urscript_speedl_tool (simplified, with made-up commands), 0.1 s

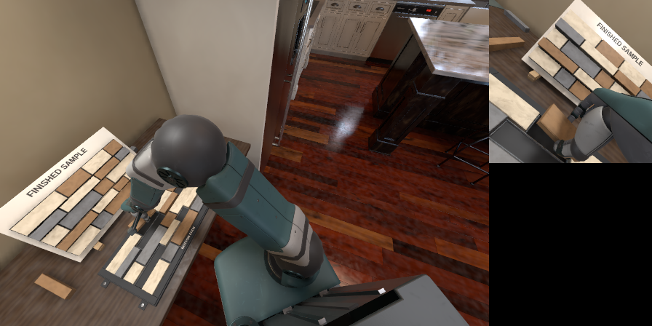R -394 679 257, -2 100 -5, -92 0 39, 23, tips 15 19 124, 15 71 125, 6 45 62. Base. Camera 1573, 0 80 60, 100 0 0

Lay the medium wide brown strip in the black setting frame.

speedl(in_tool([-0.003, 0.005, 0.032, 0.02, -0.05, -0.04]), a=5)
rq_move(234)
set_thumb([0.000, 0.000, 0.000])
set_index([0.000, 0.000, 0.000])
set_middle([0.000, 0.000, 0.000])
set_base([0.000, 0.000, 0.00])
